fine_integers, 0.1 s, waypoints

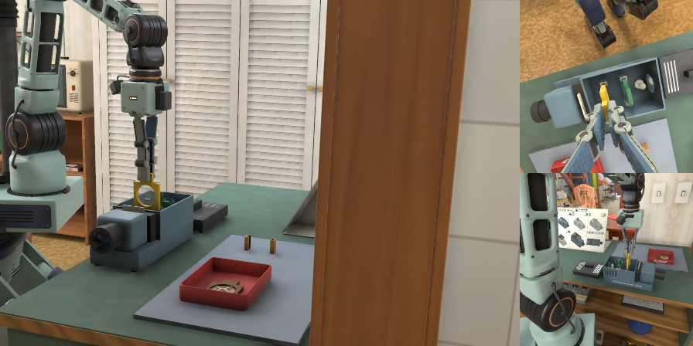R 334 -264 172, 0 0 -100, 36 93 0, 7. Camera 514 -1510 436, 4 98 -21, 100 -4 3
33375,-26410,17160,-5774,-30877,33,671

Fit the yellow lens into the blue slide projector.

33370,-26406,16537,-5775,-30875,30,0
